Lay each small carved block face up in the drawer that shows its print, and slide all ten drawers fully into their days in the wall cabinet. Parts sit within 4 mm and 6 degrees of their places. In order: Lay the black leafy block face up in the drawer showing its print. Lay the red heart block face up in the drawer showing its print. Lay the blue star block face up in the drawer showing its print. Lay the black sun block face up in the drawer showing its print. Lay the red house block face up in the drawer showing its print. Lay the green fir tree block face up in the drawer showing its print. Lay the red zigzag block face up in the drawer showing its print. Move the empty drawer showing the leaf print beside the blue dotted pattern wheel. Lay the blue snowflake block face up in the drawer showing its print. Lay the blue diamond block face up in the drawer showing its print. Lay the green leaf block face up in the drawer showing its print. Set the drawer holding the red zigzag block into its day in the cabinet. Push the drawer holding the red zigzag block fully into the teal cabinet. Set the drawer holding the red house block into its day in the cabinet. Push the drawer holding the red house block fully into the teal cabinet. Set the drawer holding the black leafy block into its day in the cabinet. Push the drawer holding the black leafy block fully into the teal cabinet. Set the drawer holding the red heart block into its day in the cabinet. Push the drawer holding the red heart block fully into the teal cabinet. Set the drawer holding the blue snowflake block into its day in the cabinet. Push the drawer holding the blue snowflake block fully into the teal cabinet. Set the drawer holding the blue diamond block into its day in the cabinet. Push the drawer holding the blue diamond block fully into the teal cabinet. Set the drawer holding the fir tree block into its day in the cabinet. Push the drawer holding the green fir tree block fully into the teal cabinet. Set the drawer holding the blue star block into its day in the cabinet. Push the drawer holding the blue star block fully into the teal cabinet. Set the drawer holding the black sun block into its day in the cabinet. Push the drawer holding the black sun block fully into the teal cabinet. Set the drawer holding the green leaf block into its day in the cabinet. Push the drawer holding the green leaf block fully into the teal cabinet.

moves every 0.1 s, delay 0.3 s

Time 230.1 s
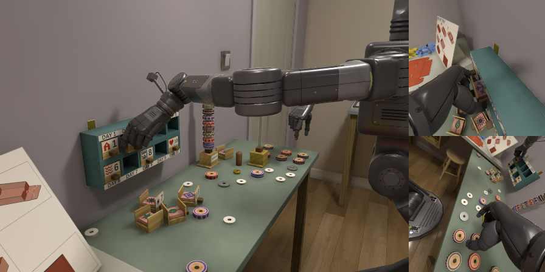C517 R602588551500600500427500432045t515506624i515588625m506544574r490540566l479539559e690522593 L447565453456586526553500585038t516490624i515419626m507455563r489457556l478458551e526518398

Lt500503500i500495500m500502507r500501504l500501503
Lt500501500m500501508r500502507l500501504
L501499500m500500506
L509498495m500500504r500500504l501502504e503495491
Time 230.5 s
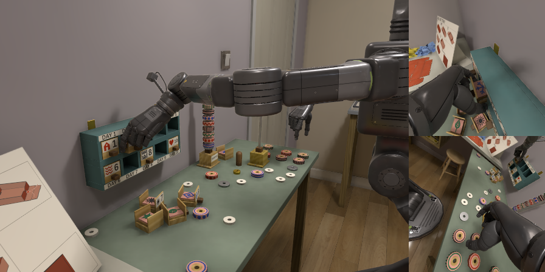C517 R602588551500600500427500432045t515506624i515588625m506544574r490540566l479539559e690522593 L447565453456586526552500585044t515494624i515414626m507456565r490459558l478459553e526518398

L519498489500501500500m500500503r500500502
L528498488500504500500r500500502l501501503
L533499493500507499500
L531499503500509500500r500500501
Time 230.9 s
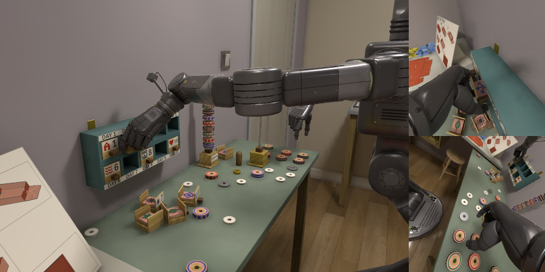C517 R602588551500600500427500432045t515506624i515588625m506544574r490540566l479539559e690522593 L449565452456586526553501585045t515494624i515412626m507457573r490459564l478460557e527517394

L526499513500509500500l500500501
L514499517500506500500
L502499514
L492500511
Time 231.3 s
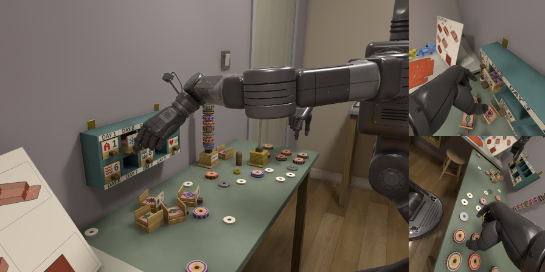C517 R603588551500600500427500432045t515506624i515588625m506544574r490540566l479539559e690522593 L461565451459586531561501580045t515494624i515412626m507456574r490460565l479461559e530517386

L486500510
L485500509e494497514
L487499508
L491498505
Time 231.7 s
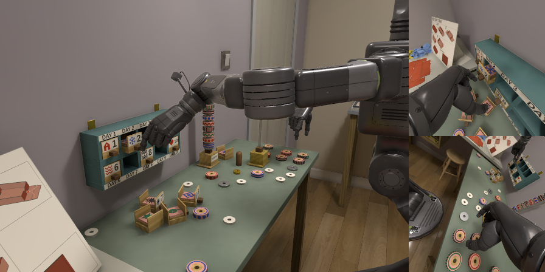C517 R603588551500600500427500432045t515506624i515588625m506544574r490540566l479539559e690522593 L461565456460586532563501577045t515494624i515412626m507456574r490460566l478461560e529518390

L495498503
hold
Li501500500
hold
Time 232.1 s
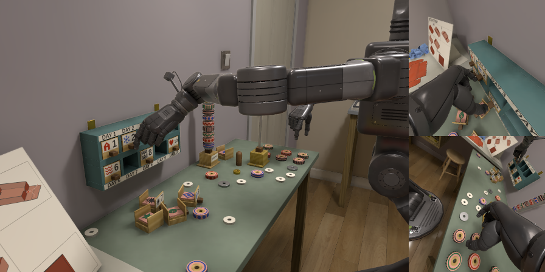C517 R602588551500600500427500432045t515506624i515588625m506544574r490540566l479539559e690522593 L456565459461586532563500577045t515494624i514412626m507456574r490460566l478461560e527517394

hold
L512503496500499500500i502500500
L525510494500497500500
L535523497500493499500
L538535504500488499500i499500500
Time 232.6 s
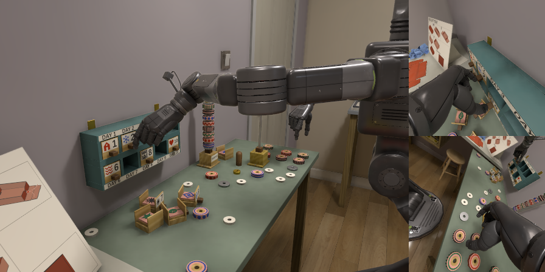C517 R603588551500600500427500432045t515506624i515588625m506544574r490540566l479539559e690522593 L456565459460586532563500578045t515494624i514413625m507456574r490460566l478461560e527517393

L539543511499485498500i499500500e494518522
L538545513499485498500e493519529
L537545514499485498500
L537545513500485499500
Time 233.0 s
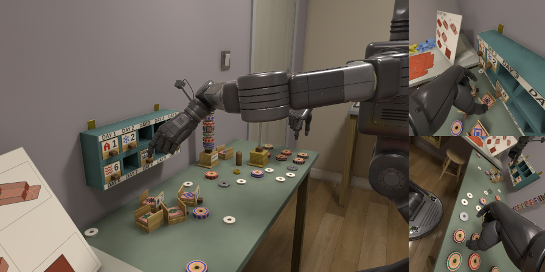C517 R603588551500600500427500432045t515506624i515588625m506544574r490540566l479539559e690522593 L470575459457586527553500585045t515494624i515413625m507456574r490460566l478461560e527523396

L537544513500484499500e503540530
L535543512500485499500e513557525
L528534508500488498500e518555517
L518522504500492499500e516540510
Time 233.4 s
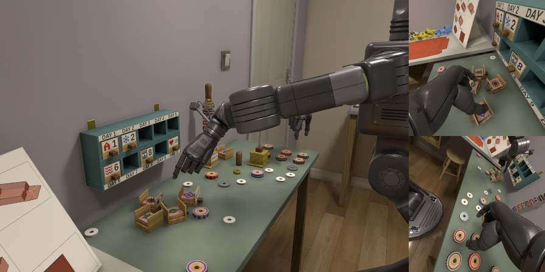C517 R603588551500600500427500432045t515506624i515588625m506544574r490540566l479539559e690522593 L485594464454587517534500594045t515494624i515413625m507456574r490460566l478461560e526535408

L508509502500496500500e508519505
hold
hold
hold
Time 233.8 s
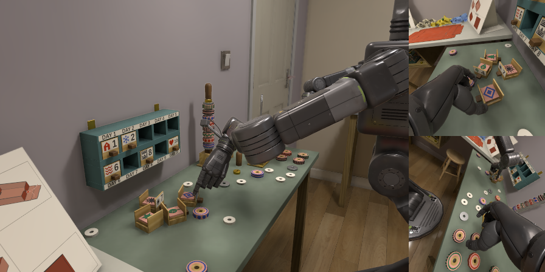C517 R603588552500600500427500432045t515506624i515588625m506544574r490540566l479539559e690522593 L495606467454588510520500598045t515494624i515413625m507456574r490460566l478461560e532551413

L497508500
L494516501
L491522501
L490521501
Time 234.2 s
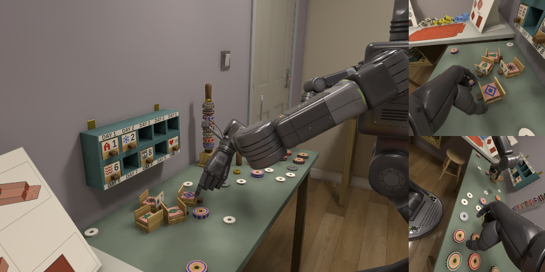C517 R603588551500600500427500432045t515506624i515588625m506544574r490540566l479539559e690522593 L495606467454588509519500598045t515494624i515413625m507456574r490460566l478461560e532552413

L492517501
L496511501
hold
hold
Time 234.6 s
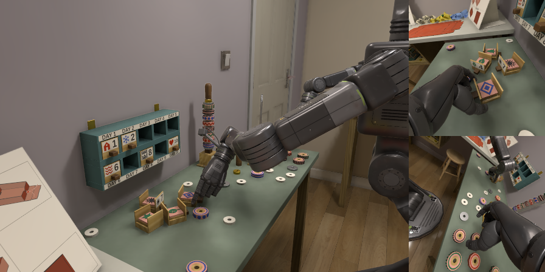C517 R603588551500600500427500432045t515506624i515588625m506544574r490540566l479539559e690522593 L491615468454588509519500598045t515494624i515413625m507456574r490460566l478461560e534555416

hold
hold
hold
L499499499
L499500498
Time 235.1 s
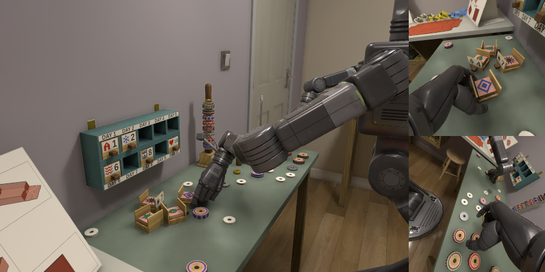C517 R603588551500600500427500432045t515506624i515588625m506544574r490540566l479539559e690522593 L491617468454588509519500598045t515494624i515413625m507456574r490460566l478461560e534555417

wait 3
Lt500495500i500506500
Lt500489500i500511500
Lt499489500i500511500
Lt499492500i500505500
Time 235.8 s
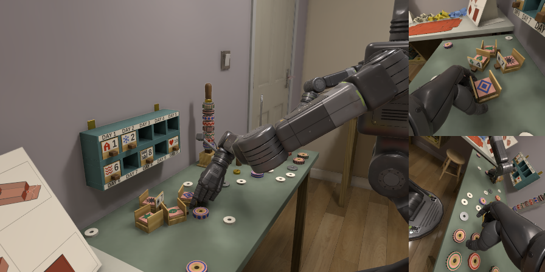C517 R603588551500600500427500432045t515506624i515588625m506544574r490540566l479539559e690522593 L491617468454588509519500598044t516494624i515414625m507456574r490460566l478461560e534555416

Lt500494499i501507499m500500499l501500499
Lt501486498i502516498m500500497r500500497l501500497
Lt501478497i502524496
Lt501478497m500500497r500500497l501500497
L500493500t501475496i502524495m500500497r500500497l501499497
L500482500m500500497
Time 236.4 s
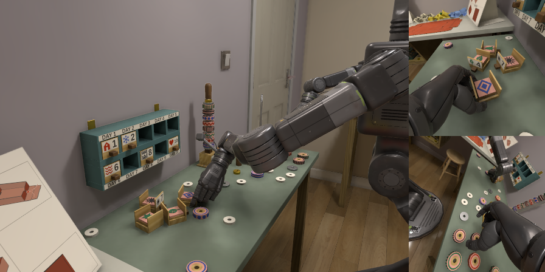C517 R603588551500600500427500432045t515506624i515588625m506544574r490540566l479539559e690522593 L491617468454588509519500598035t516488624i515421625m507456572r490460563l479461557e534555416

L498468500500501500500m500500497r500500497l500500498e493485494
L497458500500504501500m500500497r500499497l500500498e491480491
L494455502501508503500e491478489
L490457504502511505500m500500497r500499498l500499498e492479486
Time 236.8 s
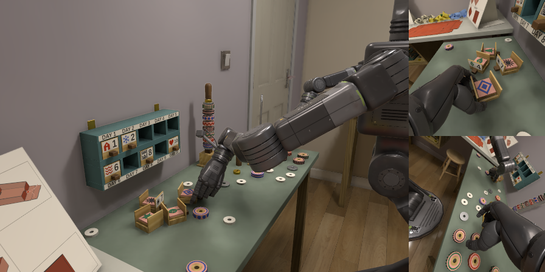C517 R603588551500600500427500432045t515506624i515588625m506544574r490540566l479539559e690522593 L490611468454588509520500598034t515488624i515421625m507456568r490460560l479460554e533553415

L487462505502514506500
L486467506502515506500
L483471508502515506500t502475496m500499498r500499499l500499499
L478473511503515506500
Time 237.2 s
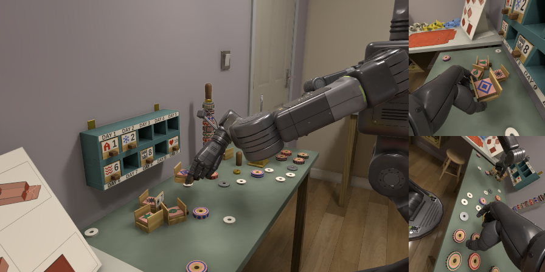C517 R603588551500600500427500432045t515506624i515588625m506544574r490540566l479539559e690522593 L487594470451585518534500594034t515488624i515421625m507456565r490459558l479460552e529544410

L477480512502511504500
L480489510501506502500r500499499
L487497508
Le498497504
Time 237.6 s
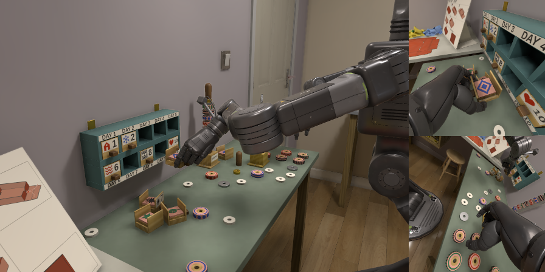C517 R603588551500600500427500432045t515506624i515588625m506544574r490540566l479539559e690522593 L478583475450581530551500586035t515488624i515421625m507455563r490458557l478459551e528539406

hold
L500499498
hold
L500499499
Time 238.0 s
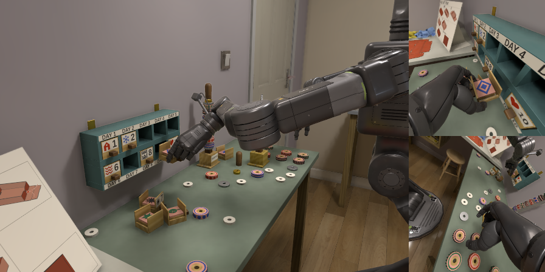C517 R602588552500600500427500432045t515506624i515588625m506544574r490540566l479539559e690522593 L475583477450581531553500585035t515488624i515421625m507455563r490457556l478459551e527538408

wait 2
L500499500501500501500
L498500501502500502500
L496501501502500503500
L495501502
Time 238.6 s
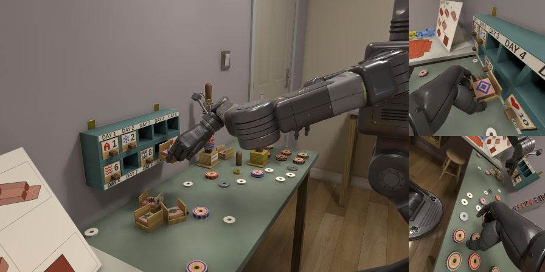C517 R603588551500600500427500432045t515506624i515588625m506544574r490540566l479539559e690522593 L475583477450581531553500585035t515488624i515421625m507455563r490457556l478459551e527538408

L495501503501500501500
L496501503
L496501502
L496501502
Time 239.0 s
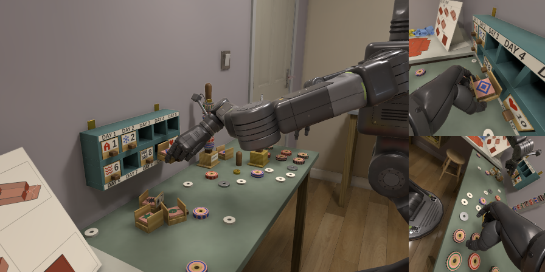C517 R603588551500600500427500432045t515506624i515588625m506544574r490540566l479539559e690522593 L473583478448579533553500585035t515488624i515421625m507455563r490457556l478459551e527539409

L495499502499500498500
L495497502498500497500
L495495503497500496500
L495497502498500496500
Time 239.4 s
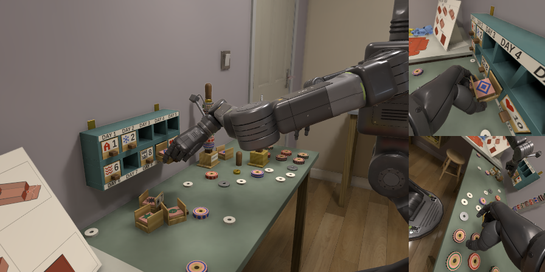C517 R603588551500600500427500432045t515506624i515588625m506544574r490540566l479539559e690522593 L471584479448579533553499585035t515488624i515421625m507455563r490457556l478459551e527539410

L495497503499500497500
L495498502499500498500
L495498503
L495498502
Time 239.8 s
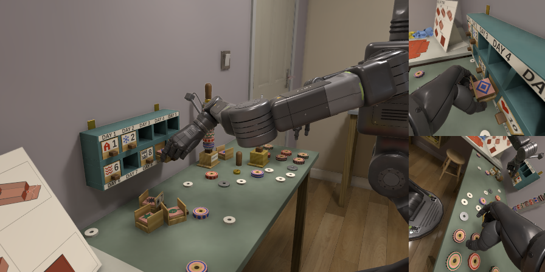C517 R603588551500600500427500432045t515506624i515588625m506544574r490540566l479539559e690522593 L469583480452582530553499585035t515488624i515421625m507455563r490457556l478459551e527538413

L495498503500500499500
L495498502499500499500
L495498502499500499500
L496498501
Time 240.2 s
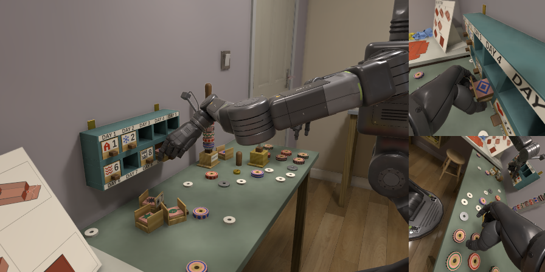C517 R603588551500600500427500432045t515506624i515588625m506544574r490540566l479539559e690522593 L467583482453583530553499585035t515488624i515421625m507455563r490457556l478459551e526538415

L498499501
hold
hold
hold
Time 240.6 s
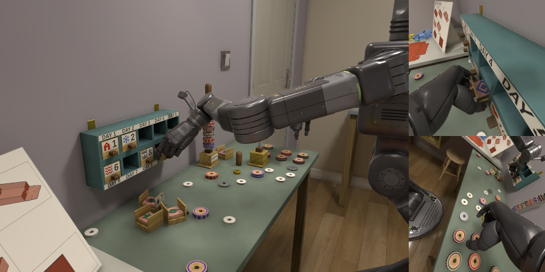C517 R602588551500600500427500432045t515506624i515588625m506544574r490540566l479539559e690522593 L465583483454584529553500585035t515488624i515421625m507455563r490457556l478459551e526537417

hold
Lt501484498i502516498
Lt500496500i500504500
Lt500501500i500499500
Lt500501500i500499500
Lt500502500i500498500
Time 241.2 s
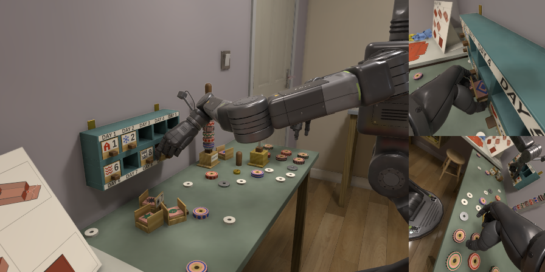C517 R603588551500600500427500432045t515506624i515588625m506544574r490540566l479539559e690522593 L465583483454584529553500585037t515489624i514420625m507455563r490457556l478459551e526537417

Lt500502500i500498500
Lt500506500i500493500m500501503r500501502l500501501
Lt500504500i500494500m500501506r500503503l501503503
Lt500502500i500496500r500502506l501502505
Lt500499500m500500506r500501504
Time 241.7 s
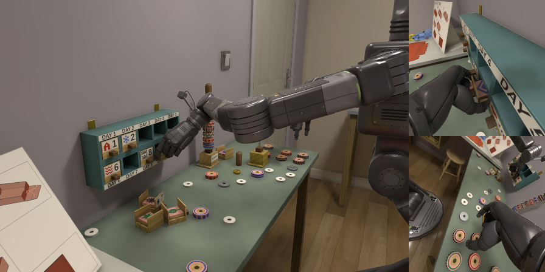C517 R603588551500600500427500432045t515506624i515588625m506544574r490540566l479539559e690522593 L465583483454584529553500585042t515492624i515416625m507456563r490458556l478459551e526537417

L503499497m500500506l500500502
L513498491500501499500r500500502l500499503e500496488
L523497487500502499500r500501503
L530497490500505500500r500500502l500500503
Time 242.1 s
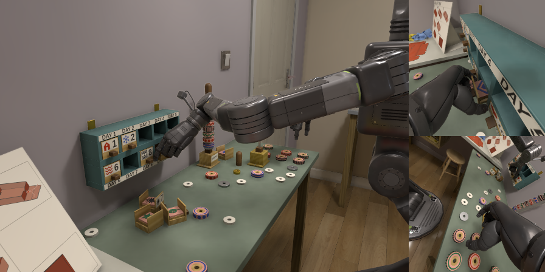C517 R602588551500600500427500432045t515506624i515588625m506544574r490540566l479539559e690522593 L465583483454584529553500585045t515494624i514412625m507457571r490460562l479461556e526537417

L532499498500508500500r500500502
L528499508500509500500r500500502
L521499515500508500500
L509499515
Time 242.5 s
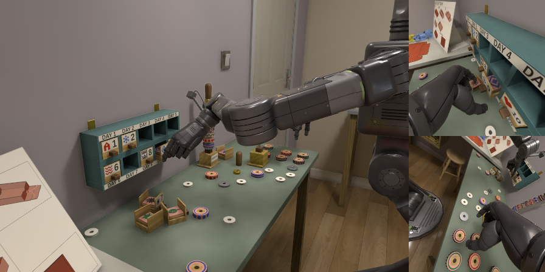C517 R603588551500600500427500432045t515506624i515588625m506544574r490540566l479539559e690522593 L476582480457584531558500581044t515494624i514412625m507456574r490460564l478461559e527537409

L497500512
L487499510e497496512
L484499509
L485499508
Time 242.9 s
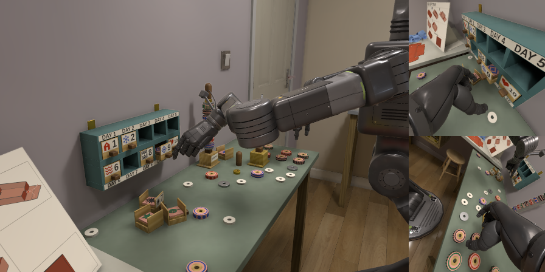C517 R603588551500600500427500432045t515506624i515588625m506544574r490540566l479539559e690522593 L481582485459584534564500577044t515494624i514412625m507456574r490460566l478461559e527538411

L489500506
L493499503
Li501500500
hold
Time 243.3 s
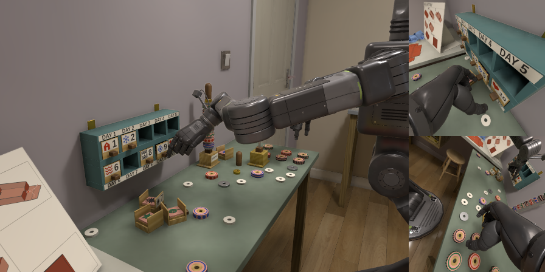C517 R603588551500600500427500432045t515506624i515588625m506544574r490540566l479539559e690522593 L475582489459585534564500577044t515494624i514412625m507456574r490460566l478461559e526537416

hold
L508499492500503500500
L514500484499506499500
L510504477497511497500
L500506475496515496500
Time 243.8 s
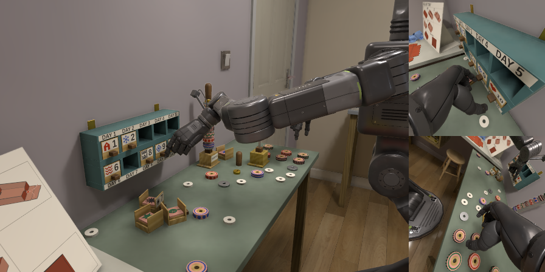C517 R603588552500600500427500432045t515506624i515588625m506544574r490540566l479539559e690522593 L475582489459584535564499576044t515494624i515413625m507456574r490460566l478461559e526537415

L493507475495518495500e505489465
L491507477495519496500e506488467
L490506478494519496500
L490507478494519496500
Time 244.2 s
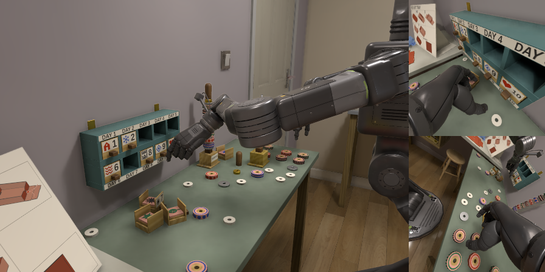C517 R603588551500600500427500432045t515506624i515588625m506544574r490540566l479539559e690522593 L477585479470588537578500563044t515494624i515413625m507456574r490460566l478461559e528535401

L490506478494519497500
L490506478494519498500
L490506478493519498500
L490507478493519498500
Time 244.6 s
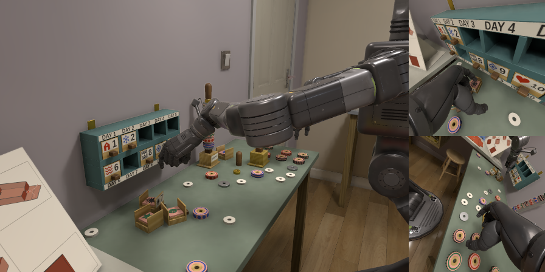C517 R603588551500600500427500432045t515506624i515588625m506544574r490540566l479539559e690522593 L473588471485592535592500540044t515494624i515413625m507456574r490460566l478461559e530531390

L491507479493519499500
L491507479493519499500
L491506479493519500500
L491506479494519500500
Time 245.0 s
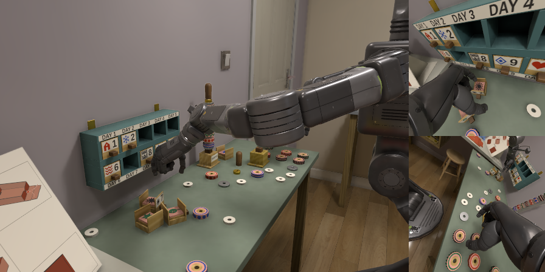C517 R603588551500600500427500432045t515506624i515588625m506544574r490540566l479539559e690522593 L469591462496596529599500514044t515494624i515413625m507456574r490460566l478461559e533529383

L491507479493519501500e503494493
L491507479493519501500e502494495
L491507479493519502500e502495495
L492506479493519502500
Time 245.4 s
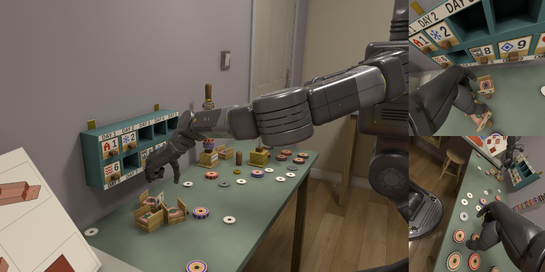C517 R603588551500600500427500432045t515506624i515588625m506544574r490540566l479539559e690522593 L466594453503598520599500488044t515494624i515413625m507456574r490460566l478461559e535526379

L492507479493519503500
L492507479494519503500
L492508479494519503500
L493507480494518503500
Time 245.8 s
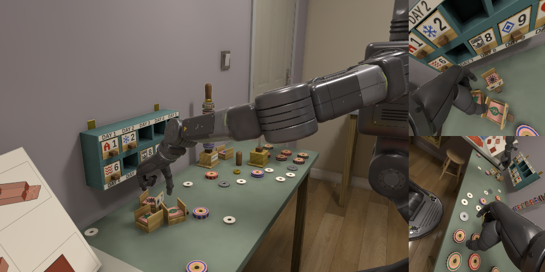C517 R602588551500600500427500432045t515506624i515588625m506544574r490540566l479539559e690522593 L462597444504599510593500462044t515494624i515413625m507456574r490460566l478461559e536525378

L495505485495515503500
L497503491497510503500
L498500496
L500499498499502500500
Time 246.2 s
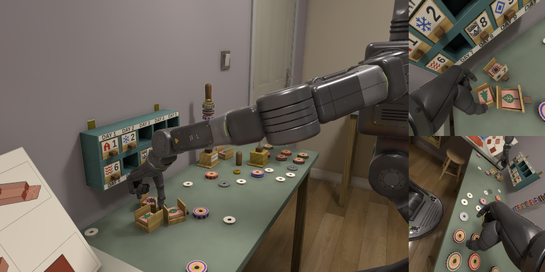C517 R602588551500600500427500432045t515506624i515588625m506544574r490540566l479539559e690522593 L459601436501600502581500441044t515494624i515413625m507456574r490460566l478461559e536526377

hold
L500499501500500500500
hold
hold
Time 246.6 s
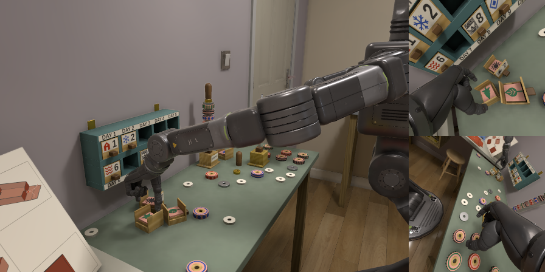C517 R603588551500600500427500432045t515506624i515588625m506544574r490540566l479539559e690522593 L458601435500600500578500438044t515494624i515413625m507456574r490460566l478461559e536526377

hold
hold
L501499500
L502499501
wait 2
L500499500
hold
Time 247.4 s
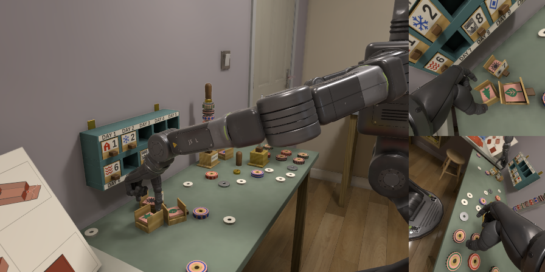C517 R602588551500600500427500432045t515506624i515588625m506544574r490540566l479539559e690522593 L459601435500600500578500438044t515494624i515413625m507456574r490460566l478461559e536526377

hold
L501506501
L501512501
L500517501
L500517500
L501514500
L500508500
